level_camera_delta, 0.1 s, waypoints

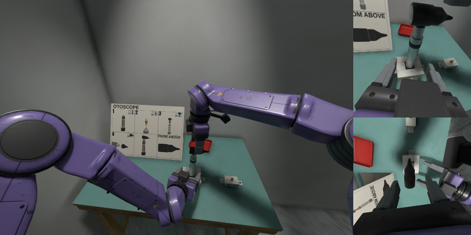R 79 379 390, 0 100 0, 8 0 -100, 60. L 54 506 350, 36 46 81, 92 0 -40, 70. Camera 614, 0 54 84, 100 0 0

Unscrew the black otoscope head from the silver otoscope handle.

R496501509500520501500 L501501499
